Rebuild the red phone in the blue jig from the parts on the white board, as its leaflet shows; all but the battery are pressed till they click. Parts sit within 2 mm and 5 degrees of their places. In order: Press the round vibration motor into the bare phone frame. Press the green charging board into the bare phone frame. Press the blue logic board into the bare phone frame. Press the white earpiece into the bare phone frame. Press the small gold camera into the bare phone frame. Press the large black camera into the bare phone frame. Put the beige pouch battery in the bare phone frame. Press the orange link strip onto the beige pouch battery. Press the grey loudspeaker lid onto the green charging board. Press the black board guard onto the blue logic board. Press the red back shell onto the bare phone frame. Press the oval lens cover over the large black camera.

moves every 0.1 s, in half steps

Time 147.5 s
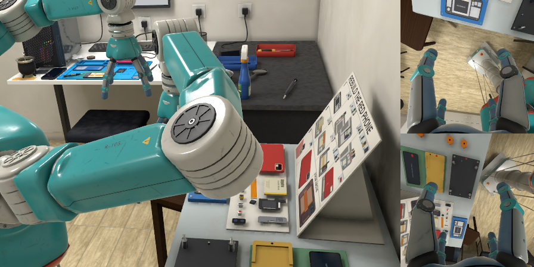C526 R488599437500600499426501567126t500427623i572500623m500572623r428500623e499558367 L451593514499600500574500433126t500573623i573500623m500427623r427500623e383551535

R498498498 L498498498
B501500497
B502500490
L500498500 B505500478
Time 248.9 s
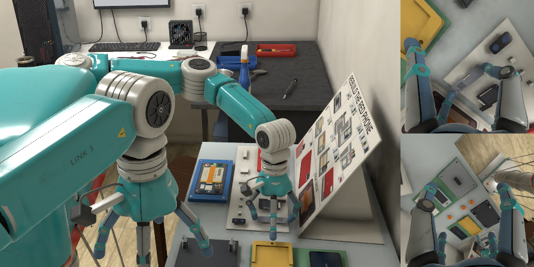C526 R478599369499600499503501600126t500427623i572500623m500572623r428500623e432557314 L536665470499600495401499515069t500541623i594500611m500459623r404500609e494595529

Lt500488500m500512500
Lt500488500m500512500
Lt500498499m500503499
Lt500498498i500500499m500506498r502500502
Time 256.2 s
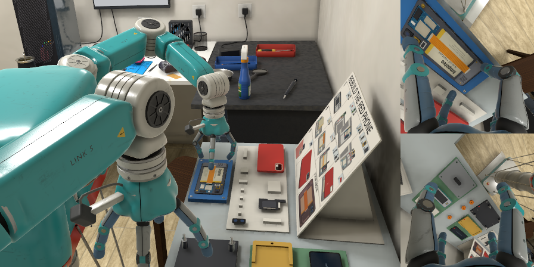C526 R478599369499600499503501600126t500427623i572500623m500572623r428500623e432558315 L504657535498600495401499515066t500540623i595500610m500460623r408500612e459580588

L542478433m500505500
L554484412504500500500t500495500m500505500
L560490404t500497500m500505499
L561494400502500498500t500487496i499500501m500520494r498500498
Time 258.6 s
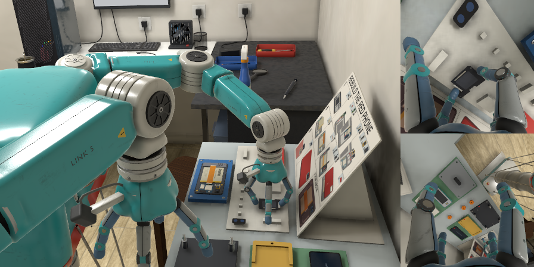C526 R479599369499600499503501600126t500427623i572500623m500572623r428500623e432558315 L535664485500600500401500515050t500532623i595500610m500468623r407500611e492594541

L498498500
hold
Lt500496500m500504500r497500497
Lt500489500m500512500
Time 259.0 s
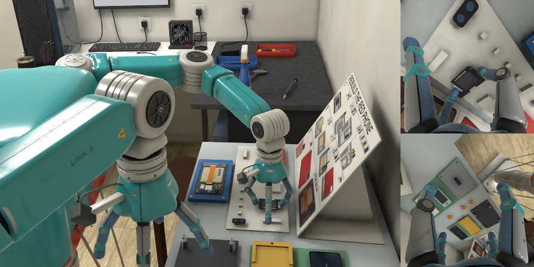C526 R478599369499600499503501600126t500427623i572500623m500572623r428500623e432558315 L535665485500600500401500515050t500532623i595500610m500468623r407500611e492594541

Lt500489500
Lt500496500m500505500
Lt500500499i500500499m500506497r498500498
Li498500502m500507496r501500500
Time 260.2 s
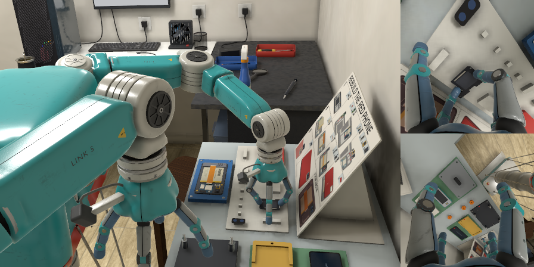C526 R479599369499600499503501600126t500427623i572500623m500572623r428500623e432558315 L536664485501600500401500515038t500524622i585500617m500472623r412500615e492594541

Li498500501r504500503
Lr504500502
Lt500498500m500505499
Lm500504499r501500500
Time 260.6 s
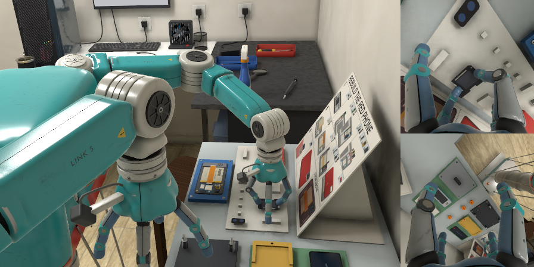C526 R478599369499600499503501600126t500427623i572500623m500572623r428500623e432558315 L535664485500600500401500515036t500525622i583500618m500476622r417500618e492594541

Lr501500500
hold
Lr501500501
L498496500
L498494500
L500492500
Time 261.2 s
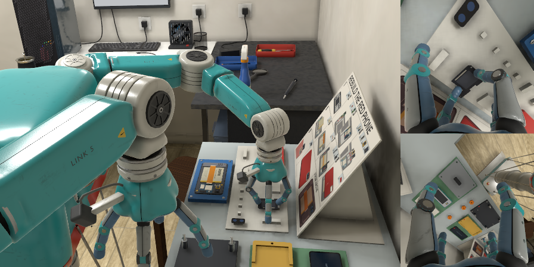C526 R479599369499600499503501600126t500427623i572500623m500572623r428500623e432558315 L535664485500600500401500515036t500525623i583500618m500476622r417500618e492593541

L500488500
L498484500
L496480502
L484470507
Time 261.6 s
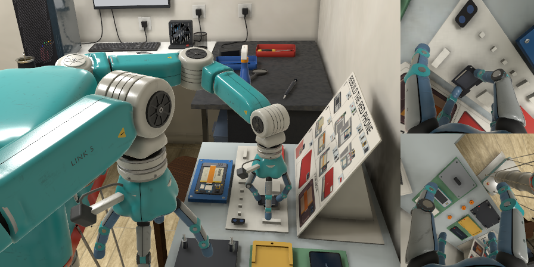C526 R479599369499600499503501600126t500427623i572500623m500572623r428500623e432558315 L535661486500600501401500515036t500525623i583500618m500476622r417500618e492592541

L467460516e492468533
L438462532
L411474546
L397486553500500502500
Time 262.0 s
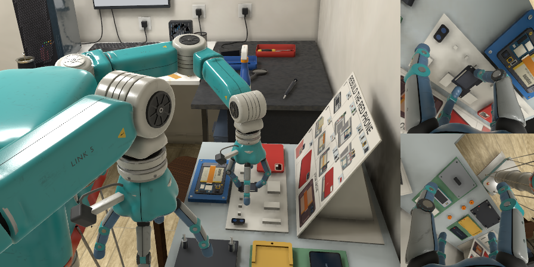C526 R478599369499600499503501600126t500427623i572500623m500572623r428500623e432558315 L521654493501600500401501515036t500525623i583500618m500476622r417500618e489586553

L395496553
L397506551
L403512549
L424522537
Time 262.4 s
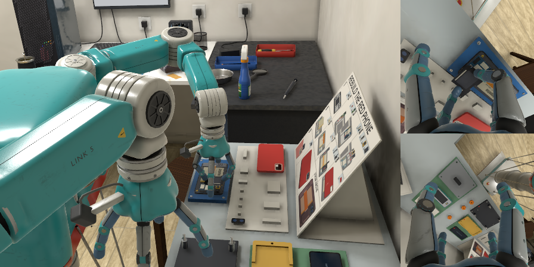C526 R478599369499600499503501600126t500427623i572500623m500572623r428500623e432558315 L500656504500600500401500515036t500525623i583500618m500476622r417500618e480584569

L451528523
L479520511
L494506504
L498498500
hold
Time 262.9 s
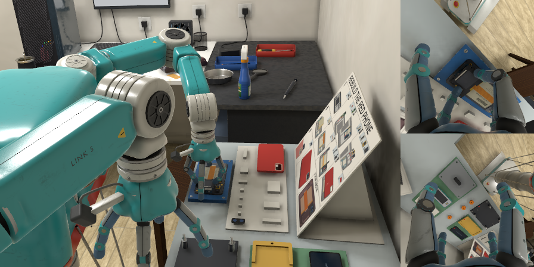C526 R478599369499600499503501600126t500427623i572500623m500572623r428500623e432558315 L496660506500600501401500515036t500525623i583500618m500476622r417500618e477586572

Lt500496498m500506498
L500506500t500493497i497500502m500510496r502500501
L500514500500502502500t500492497i495500503m500511496r504500502
L500514500i494500503r505500502
L500510500r505500502
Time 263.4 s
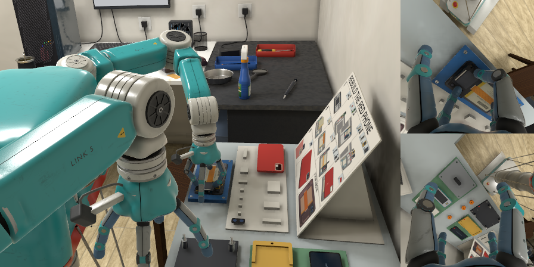C526 R478599369499600499503501600126t500427623i572500623m500572623r428500623e432558315 L496662506499600501401498516036t500525622i579500620m500476622r421500620e477587572

L500508500i496500502
L498510500r502500501
L498512500
L498516500500500500500
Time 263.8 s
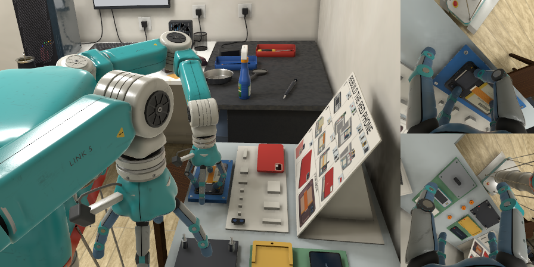C526 R478599369500600499503501600126t500427623i572500623m500572623r428500623e432558315 L496664506499600501401499516036t500525622i576500622m500476622r424500621e477588572

L498516500
hold
hold
L498506500
L498500500t500495498i505500497m500506498r497500499
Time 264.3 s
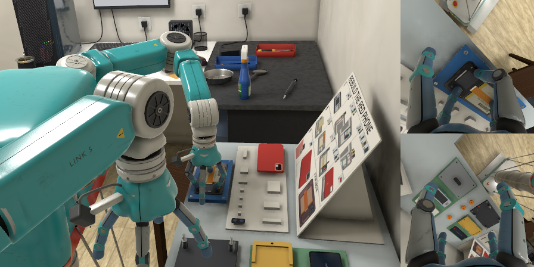C526 R478599369499600499503501600126t500427623i572500623m500572623r428500623e432558315 L496664506499600501401499516036t500525622i576500622m500476622r424500621e477588572

L498494500t500501500i512500494m500499500r486500492
L498488500t500506501i515500491m500494501r484500490
L498480500i513500491m500493501r486500491
L498476500r490500492e498482502
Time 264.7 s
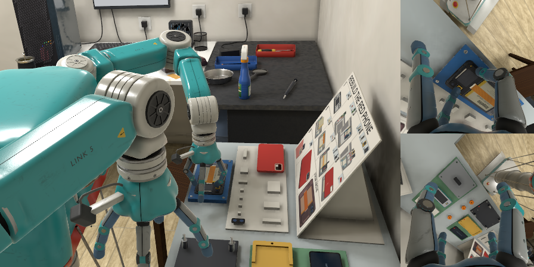C526 R478599369499600499503501600126t500427623i572500623m500572623r428500623e432558315 L496662506499600501401499516044t500529623i589500615m500472622r410500613e477587572

L498476500i505500496e498480502
L498478500
hold
L500494500
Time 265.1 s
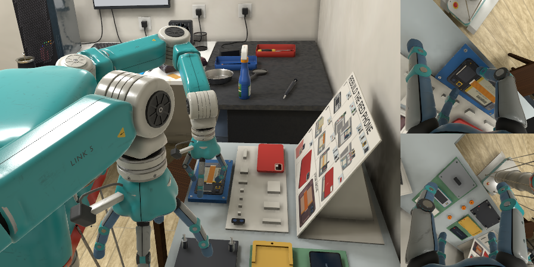C526 R478599369499600499503501600126t500427623i572500623m500572623r428500623e432558315 L496658506499600501401499516049t500531623i592500612m500469623r404500608e477584572

Li503500497
Li503500497
L498496500500498500500t500505500i503500497m500495500
L502492502500484500500t500513500i502500498m500487500
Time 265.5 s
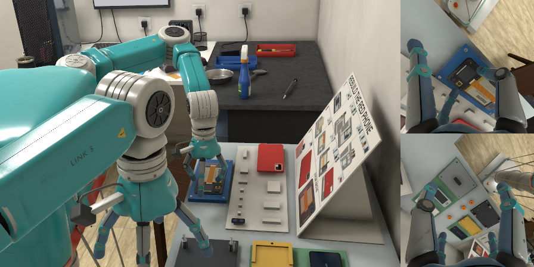C526 R478599369499600499503501600126t500427623i572500623m500572623r428500623e432558315 L496658506499600501401499514053t500533623i592500613m500467623r404500608e477584572

L506488506500466500500t500514500i502500498m500486500
L515486513500456500500i502500498
L521488519500452500500m500494500
L528490522500448500500i504500497
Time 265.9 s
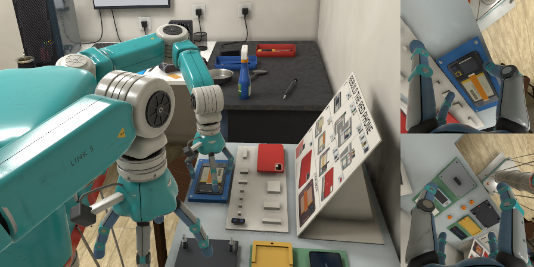C526 R478599369499600499503501600126t500427623i572500623m500572623r428500623e432558315 L500656509499600500402499482077t500545623i590500614m500455623r404500608e476583574

L532490526502444500500
L536492530502440500500
L538494532500438500500i503500497
L538494532500434500500i503500497
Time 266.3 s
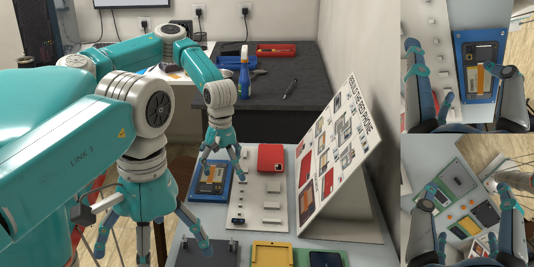C526 R478599369499600499503501600126t500427623i572500623m500572623r428500623e432558315 L508654516498600501420499440078t500546623i593500611m500454623r404500608e474583575

L538494532500434498500i503500497e496494502
L538496530500432498500i502500498e498496502
L540496531500430500500e500500500
L538498532500430500500e502502498
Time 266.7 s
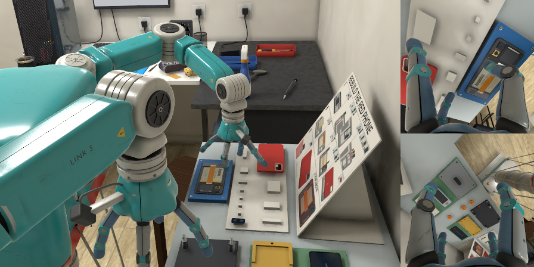C526 R478599369499600499503501600126t500427623i572500623m500572623r428500623e432557315 L517654522498600500460500408078t500546623i592500612m500454623r404500608e473582576

L538498532502430500500i502500498e502502498
L538496532502428500500i502500498e504500496
L538496532500428500500i502500498
L540498529500428498500
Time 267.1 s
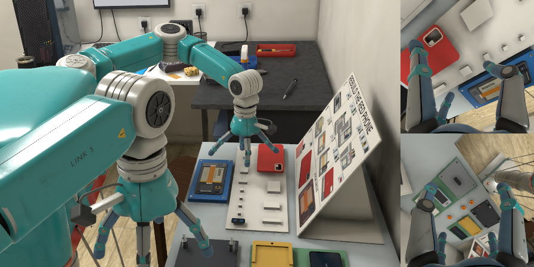C526 R478599369499600499503501600126t500427623i572500623m500572623r428500623e432558315 L525654529498600500512500401078t500546623i591500613m500454623r404500608e474582575

L540498529500430498500
L538498532500432500500
L538500532500432500500
L538502532502434500500
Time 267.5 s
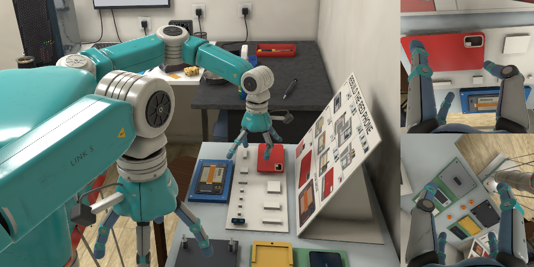C526 R478599369499600499503501600126t500427623i572500623m500572623r428500623e432558315 L534655535498600500559501419078t500546623i590500614m500454623r404500608e476584574

L538502530502438500500
L536502530500440500500
L532502528500442498500
L528504524502446498500
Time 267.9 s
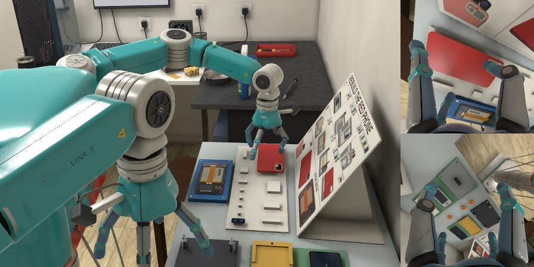C526 R479599369499600499503501600126t500427623i572500623m500572623r428500623e432558315 L542656541499600500588501453078t500546623i590500614m500454623r404500608e478586571

L523506518502450500500
L515508511500454500500
L509508507500460500500
L502504504500476500500
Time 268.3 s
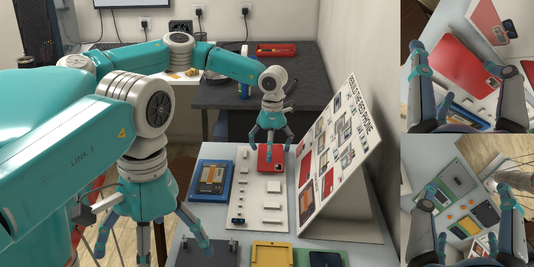C526 R478599369499600499503501600126t500427623i572500623m500572623r428500623e432558315 L545658544498600500598502483078t500546623i590500614m500454623r404500608e480587569

hold
hold
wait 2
L500506498
L498516498
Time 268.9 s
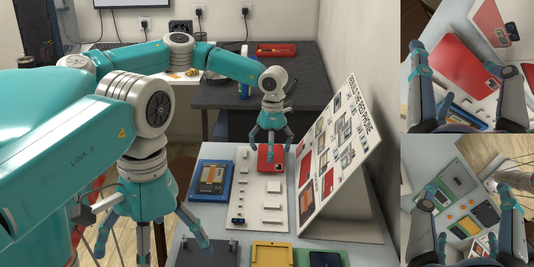C526 R478599369499600499503501600126t500427623i572500623m500572623r428500623e432558315 L545658544498600500599502484078t500546623i590500614m500454623r404500608e480588568

L498520498502498498500
L498518500
L498514500500500500500
L500508500
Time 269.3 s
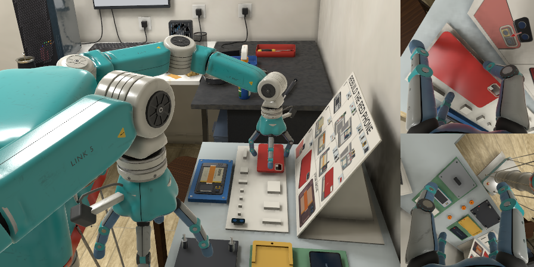C526 R478599369499600499503501600126t500427623i572500623m500572623r428500623e432558315 L545663544499600501599501485078t500546623i590500614m500454623r404500608e480590568

L500502498
hold
hold
hold
Lt500492500i506500495m500509500
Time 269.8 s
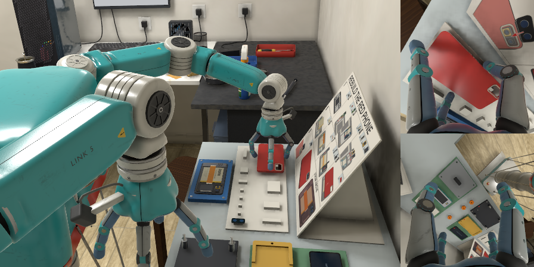C526 R478599369499600499503501600126t500427623i572500623m500572623r428500623e432558315 L545664543499600501599501485078t500546623i590500614m500454623r404500608e480590568

Lt500488500m500512500
Lt500488500m500512500
Lt500499499m500504499
Lt500493498i498500501m500511498r502500502
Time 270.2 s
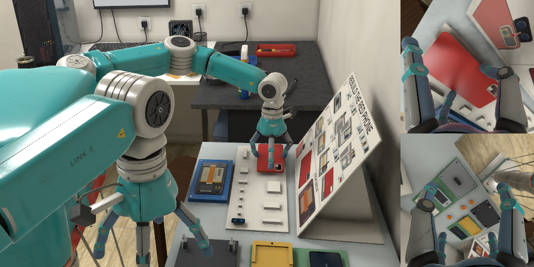C526 R478599368499600499503501600126t500427623i572500623m500572623r428500623e432558315 L545663543499600501599501485064t500538624i596500609m500461623r404500608e480590568

Lt500494498i495500504m500511498r504500503
Li495500504r505500504
Li495500504r505500504
Li495500504r505500503
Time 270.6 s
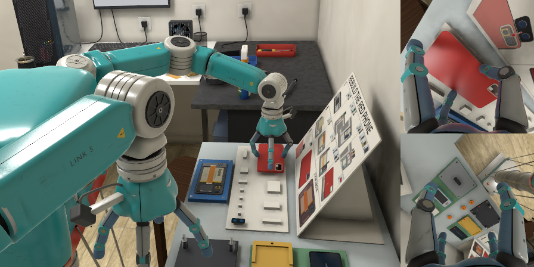C526 R478599369499600499503501600126t500427623i572500623m500572623r428500623e432558315 L545663543499600501599501485062t500537623i591500613m500462623r408500612e480590568

Li494500504m500509499r505500503
Li495500504r504500503
hold
L498500500
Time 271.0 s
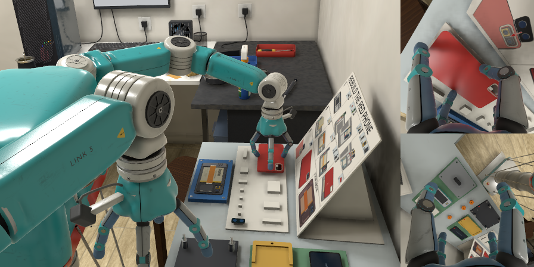C526 R478599369499600499503501600126t500427623i572500623m500572623r428500623e432558315 L545663543499600501599501485062t500537623i585500617m500462623r413500615e480590568

L498496500i501500499r504500503
L498494502
L500488500r505500503
L500482500i499500500r505500503
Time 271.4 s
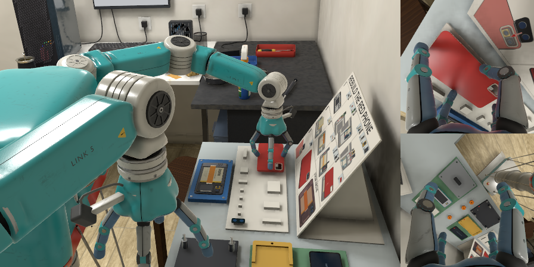C526 R479599369499600499503501600126t500427623i572500623m500572623r428500623e432558315 L545662544499600501599501485062t500537623i586500617m500462623r417500618e480590568

L488474495i497500502
L471464486e485470519
L444462472i496500502
L415470454i498500501
